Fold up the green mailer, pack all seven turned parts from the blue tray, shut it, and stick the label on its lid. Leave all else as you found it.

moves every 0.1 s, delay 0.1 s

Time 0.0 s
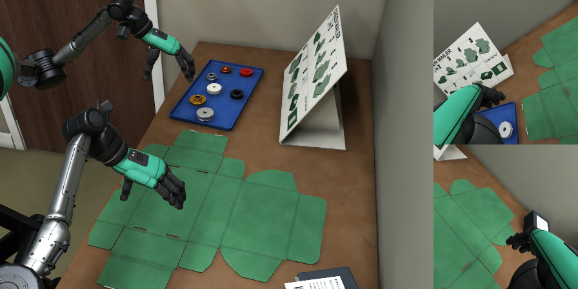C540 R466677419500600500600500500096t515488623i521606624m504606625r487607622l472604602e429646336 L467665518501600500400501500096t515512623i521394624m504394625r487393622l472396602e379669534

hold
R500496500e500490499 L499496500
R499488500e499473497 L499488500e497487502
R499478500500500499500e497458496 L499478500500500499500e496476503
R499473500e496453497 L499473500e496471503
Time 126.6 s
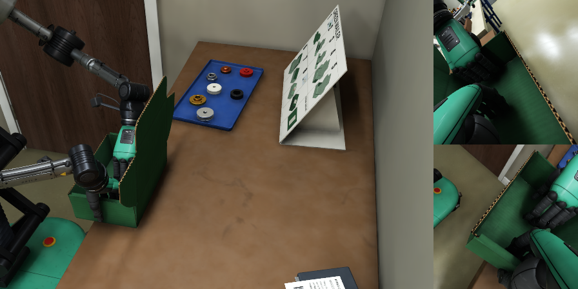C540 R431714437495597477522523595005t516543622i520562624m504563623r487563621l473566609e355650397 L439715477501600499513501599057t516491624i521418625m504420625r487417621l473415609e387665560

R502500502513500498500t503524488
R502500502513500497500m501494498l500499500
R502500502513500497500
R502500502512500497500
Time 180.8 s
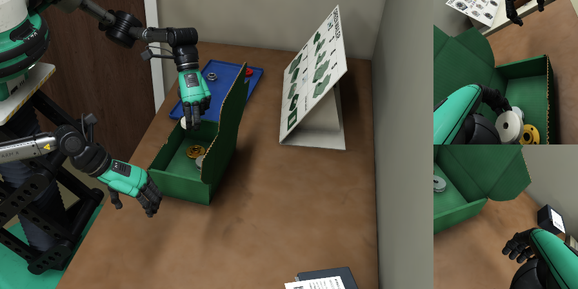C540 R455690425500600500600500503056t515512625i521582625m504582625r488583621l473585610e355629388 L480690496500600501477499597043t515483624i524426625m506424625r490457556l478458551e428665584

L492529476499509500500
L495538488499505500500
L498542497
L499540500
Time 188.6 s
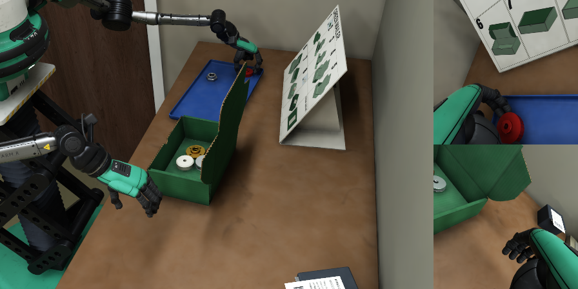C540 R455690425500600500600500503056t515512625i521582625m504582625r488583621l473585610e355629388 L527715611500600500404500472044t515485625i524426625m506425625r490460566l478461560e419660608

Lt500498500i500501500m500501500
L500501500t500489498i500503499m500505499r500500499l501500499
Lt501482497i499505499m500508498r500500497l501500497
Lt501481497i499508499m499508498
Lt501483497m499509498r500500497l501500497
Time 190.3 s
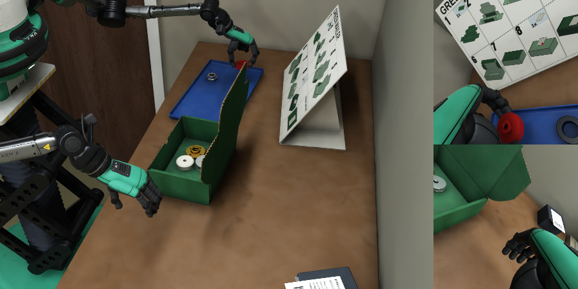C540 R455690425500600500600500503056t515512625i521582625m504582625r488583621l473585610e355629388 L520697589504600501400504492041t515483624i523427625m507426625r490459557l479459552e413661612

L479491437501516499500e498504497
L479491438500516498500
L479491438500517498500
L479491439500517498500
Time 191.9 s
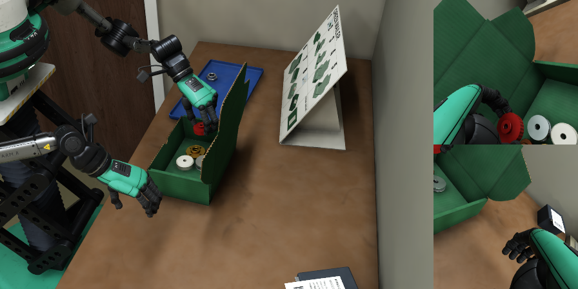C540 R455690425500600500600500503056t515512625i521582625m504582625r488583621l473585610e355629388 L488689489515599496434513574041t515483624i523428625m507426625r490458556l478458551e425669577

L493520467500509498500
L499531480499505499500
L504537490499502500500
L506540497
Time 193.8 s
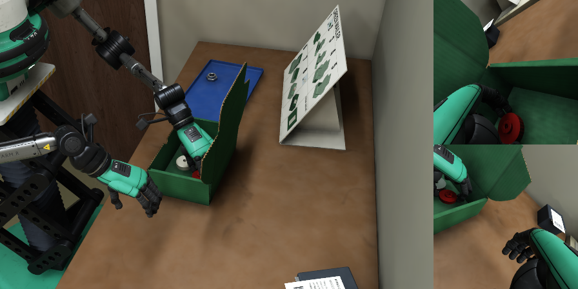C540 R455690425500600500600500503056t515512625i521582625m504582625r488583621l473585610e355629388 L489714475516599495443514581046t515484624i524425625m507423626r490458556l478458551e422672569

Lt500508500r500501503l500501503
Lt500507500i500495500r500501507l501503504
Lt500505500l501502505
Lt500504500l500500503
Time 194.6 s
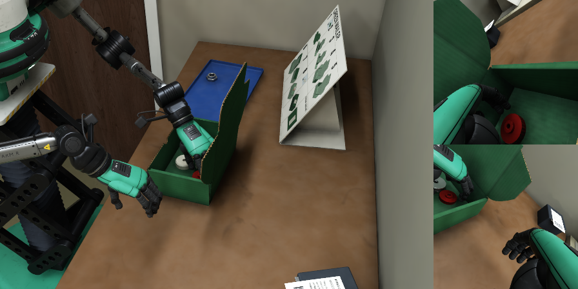C540 R455690425500600500600500503056t515512625i521582625m504582625r488583621l473585610e355629388 L488709475516599495443514581060t515493624i524418625m507417626r490460565l479461558e423672570

L494455505500499500500e509493509
L496457511500496500500t500497500
L500464519500490501500
L506474530499484502500
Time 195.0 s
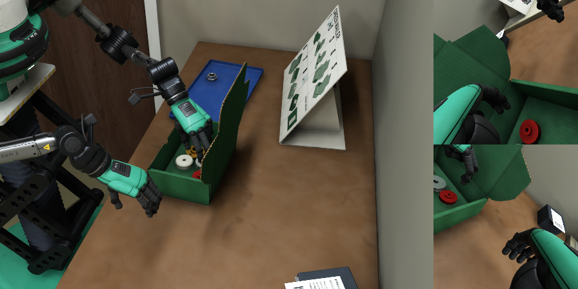C540 R455690425500600500600500503056t515512625i521582625m504582625r488583621l473585610e355629388 L486692480517599495438514577057t515490624i524418625m507417626r490460566l478461559e425670574

L511485541499478502500
L515493549499474502500
L517497554499471503500
L518499556499469503500
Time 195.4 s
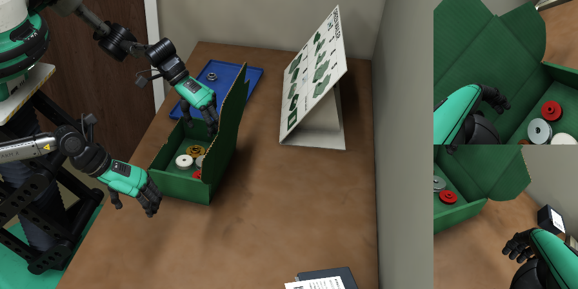C540 R455690425500600500600500503056t515512625i521582625m504582625r488583621l473585610e355629388 L492688499514599498415513551057t515489624i524418625m507417626r490460566l478461559e421672581

L519501557499469503500
L519501557499469503500
L520501557499469503500
L520502557499468502500
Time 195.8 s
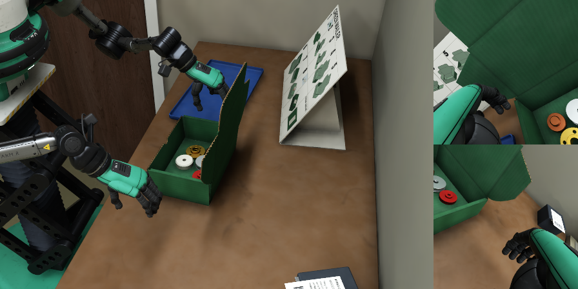C540 R455690425500600500600500503056t515512625i521582625m504582625r488583621l473585610e355629388 L499688522510600500401510510057t515489624i524418625m507417626r490460566l478461559e418673586

L520504557499468502500e499498507
L520506557499469503500
L520507557499469503500
L520508556499469503500
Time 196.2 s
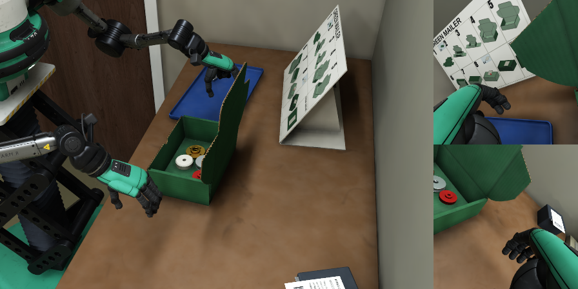C540 R455690425500600500600500503056t515512625i521582625m504582625r488583621l473585610e355629388 L507690545506600501406506466057t515489624i524418625m507417626r490460566l478461559e418672588

L521509556499469503500
L521509556499469503500
L520509556499469502500
L517508548500473502500
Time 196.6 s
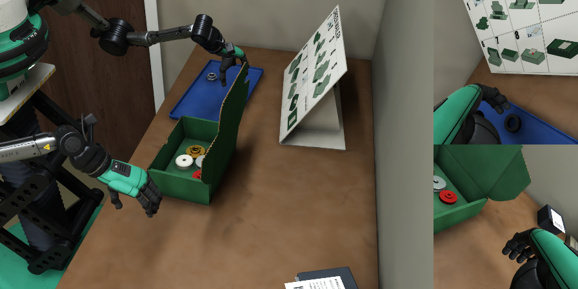C540 R455690425500600500600500503056t515512625i521582625m504582625r488583621l473585610e355629388 L515694568501600500429501429057t515489624i524418625m507417626r490460566l478461559e422670586

L510505527500484501500
hold
L500500500
hold
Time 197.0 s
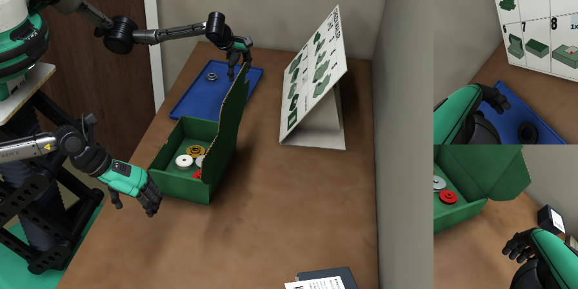C540 R455690425500600500600500503056t515512625i521582625m504582625r488583621l473585610e355629388 L518695575500600499440500420057t515489624i524418625m507417626r490460566l478461559e424668585

L500507501e499500503
L501527503e496503502
L501541504500499500500e493506500
L500542502
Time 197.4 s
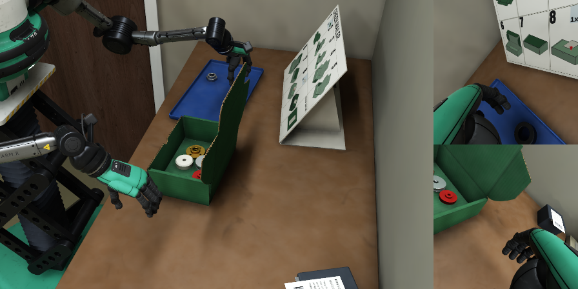C540 R455690425500600500600500503056t515512625i521582625m504582625r488583621l473585610e355629388 L518704576500600500440500420057t515489624i524418625m507417626r490460566l478461559e423669586

L500533501
L500522500
L499514501
hold
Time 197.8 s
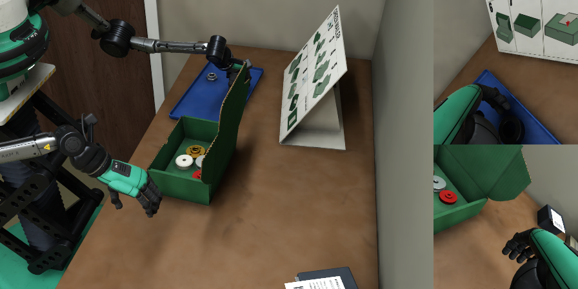C540 R455690425500600500600500503056t515512625i521582625m504582625r488583621l473585610e355629388 L518715576500600500441500420057t515489624i524418625m507417626r490460566l478461559e422671585

hold
Lt500498500i500502500m499502500
Lt500495500i500505500m499505500
Li500505500
Lt500495500i500505500m500505500
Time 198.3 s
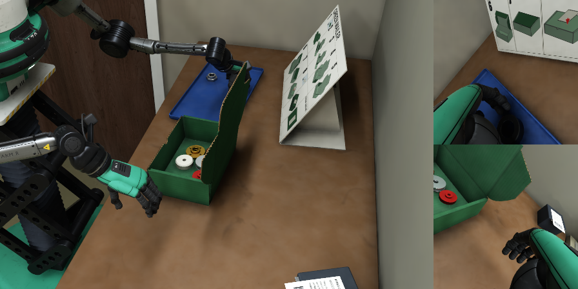C540 R455690425500600500600500503056t515512625i521582625m504582625r488583621l473585610e355629388 L518715576501600500440500420051t515487624i524421625m506419625r490460566l478461559e421671585

Lt500501500i500505500m500505500
Li500505500m500505500
Li500505500m500505500
Li500505500m500505500
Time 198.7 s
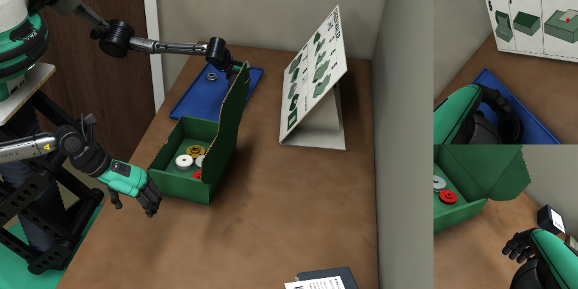C540 R455690425500600500600500503056t515512625i521582625m504582625r488583621l473585610e355629388 L518715576501600500441500420045t515486624i524427625m506425625r490460566l478461559e421671585

L500501499i500505500m500505500
Li500505500m500505500
Li500505500m500505500
Li500506500m500505500
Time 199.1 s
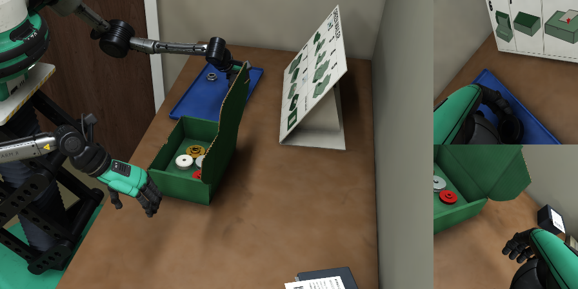C540 R455690425500600500600500503056t515512625i521582625m504582625r488583621l473585610e355629388 L518715576501600500441500420041t515487624i524431626m506431625r490460566l478461559e421671585

Li500506500m500499500
Lt500497500i499502500m500501500
Lt500490500i499503499m500503499
Lt501483498i499506498m500507498r500500497l501500498
Lt502479497i499510497m500509497
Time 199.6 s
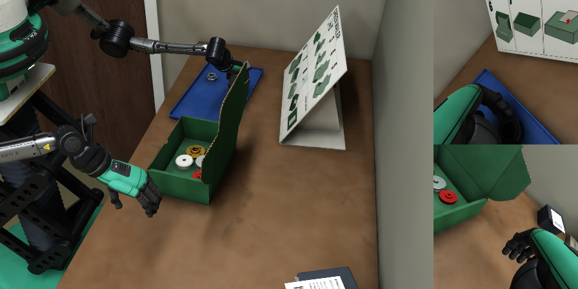C540 R455690425500600500600500503056t515512625i521582625m504582625r488583621l473585610e355629388 L518715576501600500441500420039t515487625i524433626m506433626r490460566l478461559e421671585

Lt502481497r500500497l501500497
Lt501480497i498511497m500511496r500500497
Ll500500498
L500500500r500500497l500500498
L499489500
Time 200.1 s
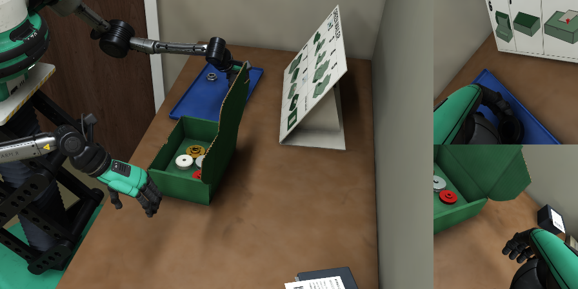C540 R455690425500600500600500503056t515512625i521582625m504582625r488583621l473585610e355629388 L518715576501600500441500420037t515486625i524434626m507433625r491460561l479460555e421671585

L499475499r500500497l500499498
L498462492500505500500
L494457481500511500500
L488464466500519501500r499499499l500499498
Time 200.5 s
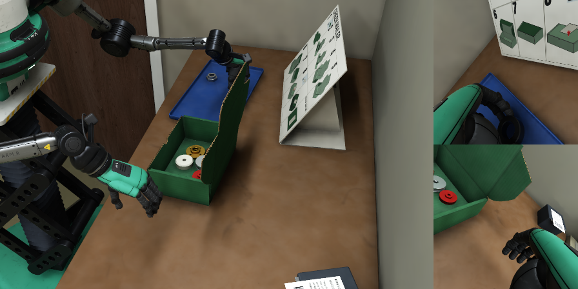C540 R455690425500600500600500503056t515512625i521582625m504582625r488583621l473585610e355629388 L517704574501600500437500422037t515486625i524434626m507434625r491460558l479460553e422670586

L483475453500526501500
L480483446500531501500e493504504
L480485444500532500500r500499499l500499499e495502504
L480486444499532500500
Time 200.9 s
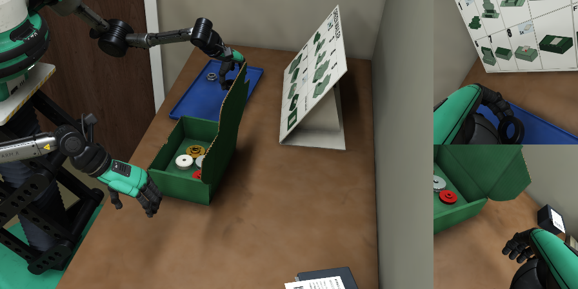C540 R455690425500600500600500503056t515512625i521582625m504582625r488583621l473585610e355629388 L510694555500600500413500451037t515486625i524434626m507434625r490459557l478459551e419671587

L479487444499531500500
L478489444499531501500m499510497r500498499
L477492444499532501500
L477494444499532501500
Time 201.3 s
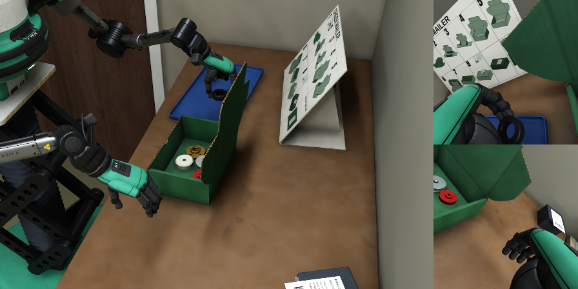C540 R455690425500600500600500503056t515512625i521582625m504582625r488583621l473585610e355629388 L502690532500600500400500492037t515486625i524434626m506434626r490457556l478458551e419672585

L476497444499532500500
L476499444499531500500
L475499444499531500500
L475499444499532501500
